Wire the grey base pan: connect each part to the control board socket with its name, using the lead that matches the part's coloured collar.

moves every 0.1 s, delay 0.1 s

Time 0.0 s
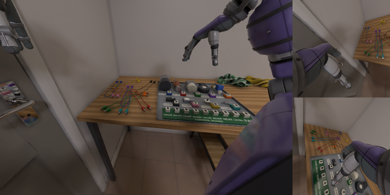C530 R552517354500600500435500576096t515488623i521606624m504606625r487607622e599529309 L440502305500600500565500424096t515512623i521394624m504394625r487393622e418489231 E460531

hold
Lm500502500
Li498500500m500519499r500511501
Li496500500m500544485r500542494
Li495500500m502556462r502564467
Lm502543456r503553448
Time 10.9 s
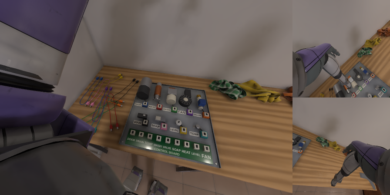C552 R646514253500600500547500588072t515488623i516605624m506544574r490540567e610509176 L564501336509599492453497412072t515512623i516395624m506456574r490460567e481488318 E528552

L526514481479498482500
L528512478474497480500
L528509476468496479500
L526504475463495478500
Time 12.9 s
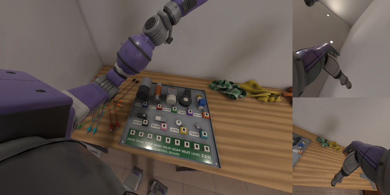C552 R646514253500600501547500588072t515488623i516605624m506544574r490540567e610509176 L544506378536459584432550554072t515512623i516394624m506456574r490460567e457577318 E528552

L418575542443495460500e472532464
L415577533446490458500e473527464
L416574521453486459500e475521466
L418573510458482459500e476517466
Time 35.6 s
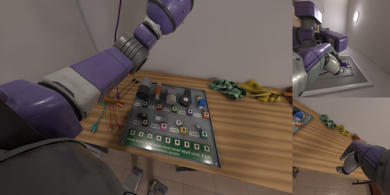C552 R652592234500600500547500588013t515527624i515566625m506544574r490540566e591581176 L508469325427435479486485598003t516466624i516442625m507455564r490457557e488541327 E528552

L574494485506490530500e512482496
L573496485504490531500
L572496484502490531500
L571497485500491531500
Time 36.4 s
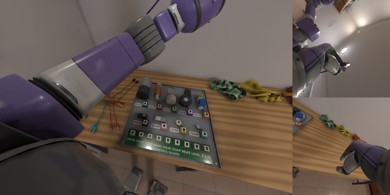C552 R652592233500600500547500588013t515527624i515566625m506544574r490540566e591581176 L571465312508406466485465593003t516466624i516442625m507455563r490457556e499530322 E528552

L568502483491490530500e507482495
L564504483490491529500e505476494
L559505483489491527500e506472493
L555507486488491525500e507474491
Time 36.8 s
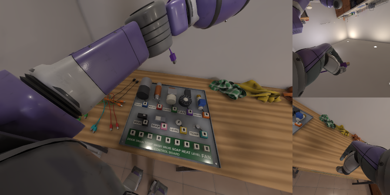C552 R652592234500600500547500588013t515527624i515566625m506544574r490540566e591581176 L599467306549415480487471595003t516466624i516442625m507455563r490457556e503523319 E528552

L549509487488491523500e510480489
L540510489489492519500e510488490
L533509489489493517500
L527513492489493515500
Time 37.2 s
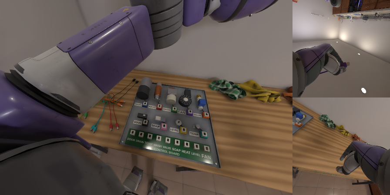C552 R652592233500600500547500588013t515527624i515566625m506544574r490540566e591581176 L619471302573431500483481597003t516466624i516442625m507455563r490457556e507514314 E528552

L520510491491494512500
L514511495493495510500t501491498i501507498
L509510497494496508500t501495499i500504499
L504509498495497506500t501496499i500503500m500501501r500500502
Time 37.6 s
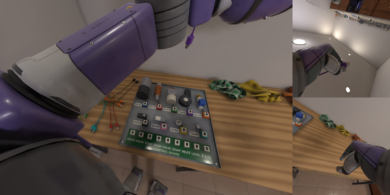C552 R652591233500600500547500588013t515527624i515566625m506544574r490540566e591581176 L627476300583445514477490597003t516466624i516442625m507455563r490457556e509513312 E528552

L501510498496498504500i500504499m500501502r500501502
L494513497498499502500t500496499m500501503r500501503
L487520494
L480529491
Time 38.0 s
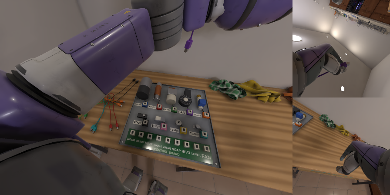C552 R652591233500600500547500588013t515527624i515566625m506544574r490540566e590581176 L626481299585450518475493597003t517466624i516441625m507456565r490458558e507515315 E528552

L475537489500500501500
L472544487498498504500
L470548486496497508500
L469551485494496511500t500494498i501506498
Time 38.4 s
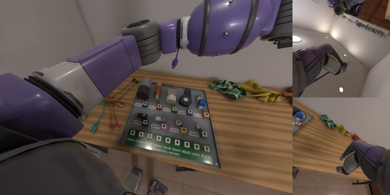C552 R652591233500600500547500588013t515527624i515566625m506544574r490540566e591581176 L616498294586454521473494596003t517467625i516441625m507456566r490458559e498531322 E528552

L470551485492494513500t500492498i501507498m500500499r500500499
L472551485490493515500t500491497i501508497m500500498r500499498
L474551485489491517500t499490497i501509497m500499498
L475554486487489518500t499489497i502511497m500499498r500499498e488549484
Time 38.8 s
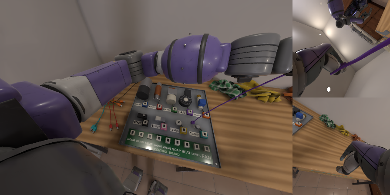C552 R652591233500600500547500588013t515527624i515566625m506544574r490540566e591581176 L604520288591475534465500594003t517466624i516442625m507456565r490457558e488550324 E528552

L476553487487488518500e492548479
L478553488486487518500
L479555489484485519500t500488496
L482554489484483518500
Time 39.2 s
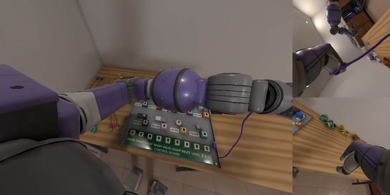C552 R652592234500600500547500588013t515527624i515566625m506544574r490540566e591581176 L594544284585507552448506585003t516466624i516442626m507455563r490457556e484570317 E528552

L484553490485482517500
L485556491484480517500
L485558491484479516500
L487557492485479514500
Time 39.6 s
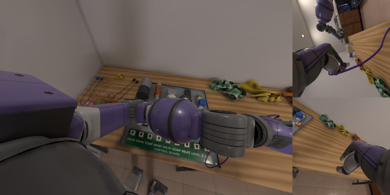C552 R652592234500600500547500588013t515527624i515566625m506544574r490540566e591581176 L586568281564539566426509567002t515465624i516441626m507455563r490457556e485586302 E528552

L489559493486478513500e500523463
L491557494488479512500e503510481
L492554494490480510500e505499498
L495535497494487506500e505495505
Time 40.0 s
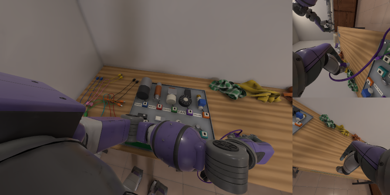C552 R652592233500600500547500588013t515527624i515566625m506544574r490540566e591581176 L580593278533562571408504539002t515465624i516441626m507455563r490457556e485595289 E528552

hold
L500501500
Lt501492498i501509497
Lt500495499i500506498r500500501
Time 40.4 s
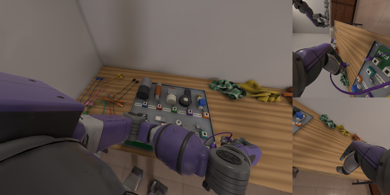C552 R652592234500600500547500588013t515527624i515566625m506544574r490540566e591581176 L579599277526565571405502532002t515465624i516441626m507455563r490457556e487593290 E528552

Lm500501502r500501502
hold
L501500501m499501503r500501502
hold
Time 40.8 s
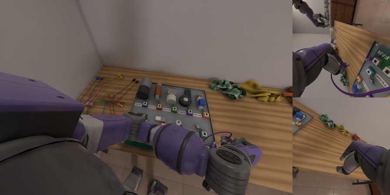C552 R652592234500600500547500588013t515527624i515566625m506544574r490540566e591581176 L579599277526565571405502532003t515466625i516441626m507456565r490458558e487593290 E528552

hold
hold
L498524498497494502500e501499502
L496548497494488504500e500501499
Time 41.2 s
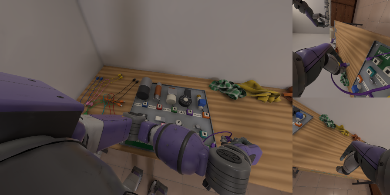C552 R652592234500600500547500588013t515527624i515566625m506544574r490540566e591581176 L579600278525565571405502532003t515466625i516441626m506456566r490458559e487593290 E528552

L495555499496490504500e494505495
L496545498t500492498e489508493
L497536499t500493498i501505498e489507495
L498526499
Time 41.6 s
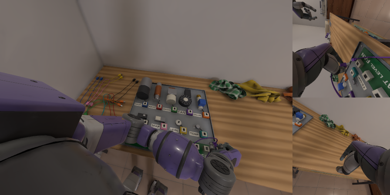C552 R652592234500600500547500588013t515527624i515566625m506544574r490540566e591581176 L577621277514569570402499521003t515466625i516441626m506456566r490458559e485595289 E528552

L500514500
hold
hold
hold
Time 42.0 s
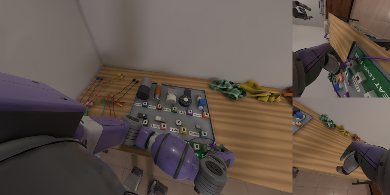C552 R652592234500600500547500588013t515527624i515566625m506544574r490540566e591581176 L577626277515569570402499521002t515466624i516441625m506456566r490458559e483596287 E528552

hold
hold
hold
L498499499507500497500
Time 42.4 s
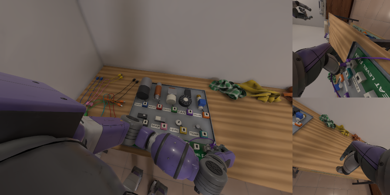C552 R652592234500600500547500588013t515527624i515566625m506544574r490540566e591581176 L577626277515570570402499521002t515466624i516441625m506456566r490458559e483596287 E528552

L497498497514500495500
L497501495517500494500i501507498
L498504496517501494500i501506499
L498504498511501496500
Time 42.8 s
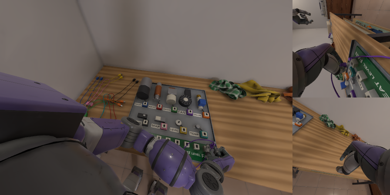C552 R652592234500600500547500588013t515527624i515566625m506544574r490540566e591581176 L576625276519554582402502521002t515466624i516441625m506456566r490458559e482597286 E528552

hold
hold
hold
hold
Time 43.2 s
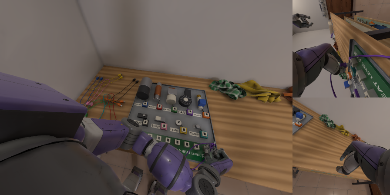C552 R652592234500600500547500588013t515527624i515566625m506544574r490540566e591581176 L576626276521548585403503522002t515465624i516440626m506456566r490458559e482598284 E528552

hold
hold
L500503499502500498500
L499505498503500496500
L499506498502501497500
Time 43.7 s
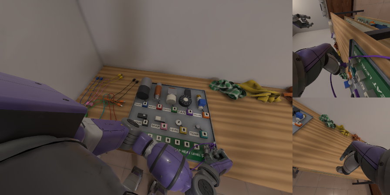C552 R652592233500600500547500588013t515527624i515566625m506544574r490540566e591581176 L576627275522546586403504522002t515465624i516440626m506456566r490458559e482598284 E528552

L499505500
L500504500500499499500
L501503500500498500500
L501502499
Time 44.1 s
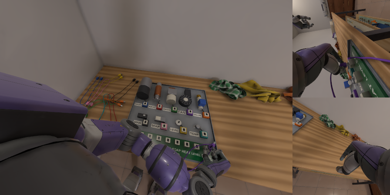C552 R652592233500600500547500588013t515527624i515566625m506544574r490540566e591581176 L575628275523545586403507522002t515465624i516440626m506456566r490458559e481599283 E528552

hold
hold
Lt502494498i501508497
Lt502492498i501509497m500500499
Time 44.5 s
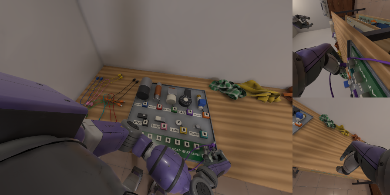C552 R652592234500600500547500588013t515527624i515566625m506544574r490540566e591581176 L576629275522545587403506521002t514465624i516440626m506456566r490458559e482599283 E528552

Lt502491498i501510497m500500498r500500499
Lt502490497i501510497r500499498
Lt503488496i502512496m500499498
L500502501500499500500t503485495i503515495r500499498
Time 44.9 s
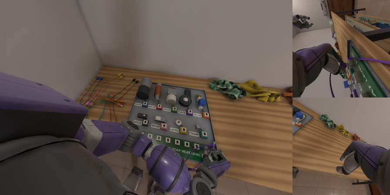C552 R652592234500600500547500588013t515527624i515566625m506544574r490540566e591581176 L576629275522545587402506521002t514465624i516441626m506456565r490458558e482599283 E528552

L500503501500497500500t503484495i503516494m500499498
L499504500500495500500e500504489
L499506500500495500500i502517494e498506485
L499507501500496500500e497506486
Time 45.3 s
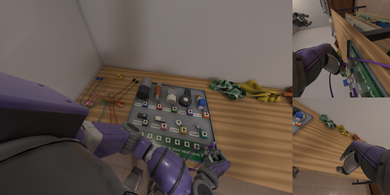C552 R652592234500600500547500588013t515527624i515566625m506544574r490540566e591581176 L575629275518545588402507517002t514464624i516441626m506455563r490457556e482599281 E528552

L498508501e495505490
L497508502e495504494
hold
Lt506486495i503517494
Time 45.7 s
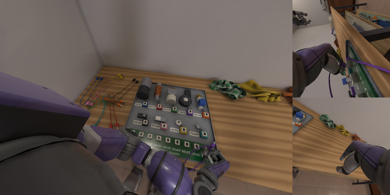C552 R652592233500600500547500588013t515527624i515566625m506544574r490540566e591581176 L575630275516545588401507515001t512463624i515440626m506455563r490457556e481601276 E528552

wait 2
L498506502t508480492i505524490
L498507502t508478491i505525489e495503494
L497509502e493504491
L496510502e493504492
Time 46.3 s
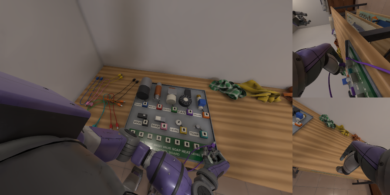C552 R652592234500600500547500588013t515527624i515566625m506544574r490540566e591581176 L575631275517545588401507515000t512463623i515440626m506455563r490457556e480602275 E528552

Le495503496
Lt506479492i505526489
hold
hold
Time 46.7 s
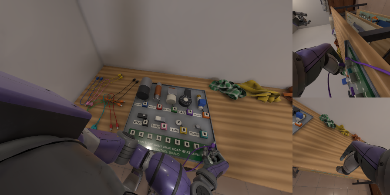C552 R652592233500600500547500588013t515527624i515566625m506544574r490540566e591581176 L575631275517544588401508515000t510462623i515440626m506455563r490457556e478603273 E528552

L499503502t507478491i505527488
L501500502t506483494i504521492
L501499502t502494498i501507498
Lt499500500i499499500
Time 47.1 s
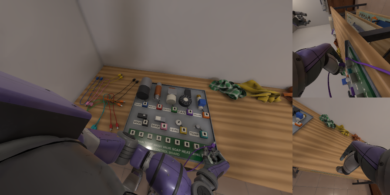C552 R652592233500600500547500588013t515527624i515566625m506544574r490540566e591581176 L575631275516545588401507515000t511462623i517440626m506455563r490457556e479603273 E528552

L500501501t499501500i499498500
Lt499502500i499498500
Li500498500
Lt501505500i499496499m500500502r500501501
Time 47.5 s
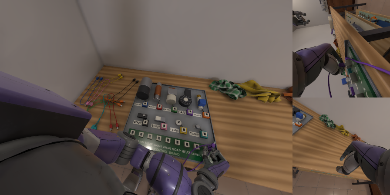C552 R652591233500600500547500588013t515527624i515566625m506544574r490540566e591581176 L575631275516545588401506514004t509465623i515437626m506455563r490457556e479603273 E528552

Lt504505500i500498499m500499504r500501505
Lm500501505r500503507
Lt504503501i500501500m500502507r500502507
L500499500500501500500m500501505r500501505
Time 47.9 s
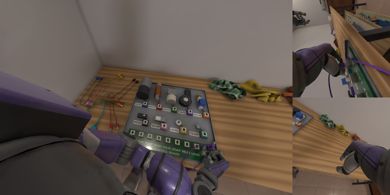C552 R652591233500600500547500588013t515527624i515566625m506544574r490540566e591581176 L575631275516545588401506514010t513469623i515434625m506455567r490459562e479603273 E528552

L500491500500505500500m500499504r500500503
L500483501500508500500t501500500m500500502
L501484501500507500500m500500502
L500490501
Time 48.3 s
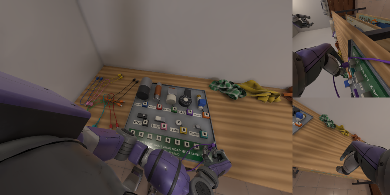C552 R652591233500600500547500588013t515527624i515566625m506544574r490540566e591581176 L576627275522545586403506522010t515471624i515435626m506456572r490460565e477602276 E528552

L500495500m500500502
hold
hold
Lt500498500i500504500
Lt500496500i500506500
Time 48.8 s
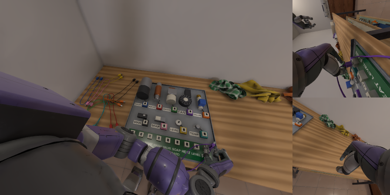C552 R652592233500600500547500588013t515527624i515566625m506544574r490540566e591581176 L576625275524545586403506523010t515470624i515435626m506456574r490460566e477602278 E528552

Li501506500
Lt500496500i501506500
Lt500496500
hold
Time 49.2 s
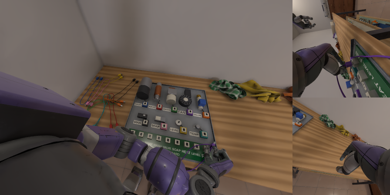C552 R652592233500600500547500588013t515527624i515566625m506544574r490540566e591581176 L576625275524545586403506523003t515467624i516441626m506456574r490460566e477602278 E528552

Lt501500500i500502499
Lt501494498i501508497m500500499r500500499
L500501500t500499500i499500500m500500501r500500501
L499504500t500496499i501504499m500501500r501500500
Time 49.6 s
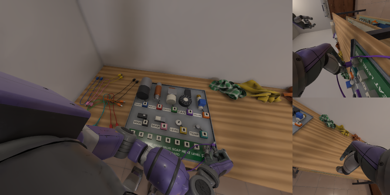C552 R652592233500600500547500588013t515527624i515566625m506544574r490540566e591581176 L576625275524545586403506523000t516464624i516446625m506456574r490460565e477602278 E528552

L498507500t501489496i502511496m500500497r500500498
L498509500t501491497i502510496m500500497r500500497
L497510500t502491497i502511496m500500497r500500497
L497512500t503490497i502512496m500500497r500500497
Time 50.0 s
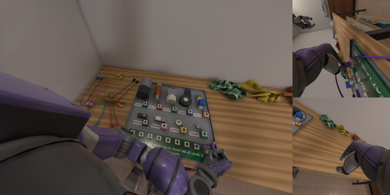C552 R652591234500600500547500588013t515527624i515566625m506544574r490540566e591581176 L575626275524545586403507523000t513462623i516446625m506456572r490460564e476602277 E528552

L497513501t504489497i502513495m500500497r500500497
L497512502t505488496i503515494m500500497r500500497
Lt505489496m500500497r500500497
Lt504491497i502515495m500500497
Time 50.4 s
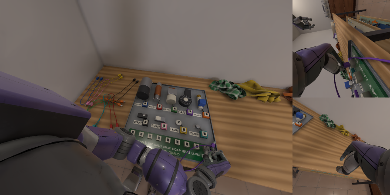C552 R652592234500600500547500588013t515527624i515566625m506544574r490540566e591581176 L575628275524544586403508524000t512460623i516444626m506456568r490460560e476603277 E528552

Lt504493498i502512496m500500497r500499497
Lt504494498i502511496m500500497
Lt504496499i502510497
Lt503498500i501508498m500499499r500498500
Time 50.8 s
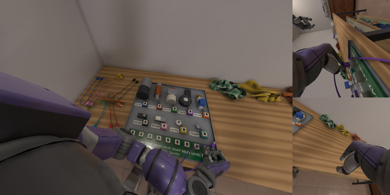C552 R652592233500600500547500588013t515527624i515566625m506544574r490540566e591581176 L575628275525544586403508524000t512460623i516444626m507456565r490459557e476603277 E528552

Li501507498m500499501r500499501
Lt502499500i501507498m500500502r500500502
Lt502500500i501506498m500501503r500501503
Lm500501503r500501503
